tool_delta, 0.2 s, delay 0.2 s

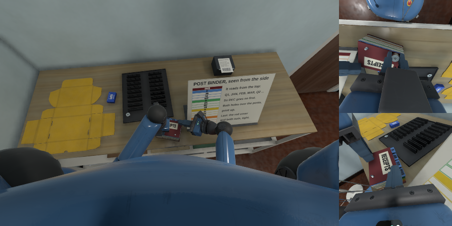R 62 765 287, -81 49 33, 38 0 93, 0. L -48 765 236, 0 100 0, -100 0 4, 21. Base. Head 0 66. Camera 854, 0 91 41, 100 0 0

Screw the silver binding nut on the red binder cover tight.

R497499501500499500500 L499499500500500500514 B500500500
